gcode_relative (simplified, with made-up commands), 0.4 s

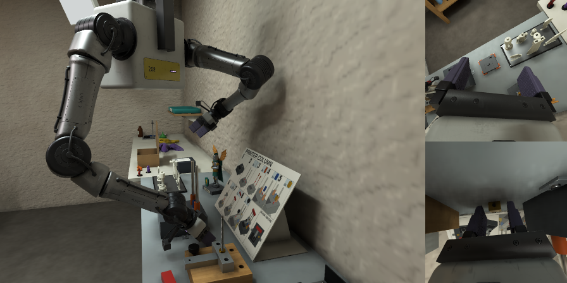R 318 -98 27, 29 57 -77, -89 46 0, 41. L 57 278 322, -65 -40 -64, -20 91 -37, 94. Camera 725 -807 505, -46 87 -18, 88 47 0

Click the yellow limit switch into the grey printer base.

T1 G91 G1 X0.9 Y1.1 Z-2.7 A0.1 B-0.5 C0.0 S1.2
T2 G91 G1 X0.1 Y0.0 Z0.0
